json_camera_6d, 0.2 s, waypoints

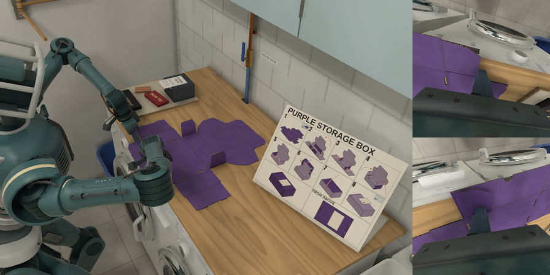R -153 133 1392, 8 51 86, -56 -69 47, 0. L -287 1 1576, 21 68 70, -51 -53 67, 0. Base. Camera 980, 0 -79 -61
{"right": {"position": [-0.153, 0.133, 1.392], "rotation": [-0.826, 0.515, -0.228, -0.557, -0.687, 0.466], "gripper": 0.000}, "left": {"position": [-0.287, 0.001, 1.576], "rotation": [-0.831, 0.504, -0.235, -0.512, -0.532, 0.674], "gripper": 0.000}, "base": [0.000, 0.000, 0.000]}

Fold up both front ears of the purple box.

{"right": {"position": [-0.152, 0.139, 1.396], "rotation": [-0.827, 0.512, -0.231, -0.556, -0.688, 0.467], "gripper": 0.000}, "left": {"position": [-0.281, 0.006, 1.570], "rotation": [-0.832, 0.502, -0.237, -0.511, -0.527, 0.679], "gripper": 0.000}, "base": [0.000, 0.000, 0.000]}
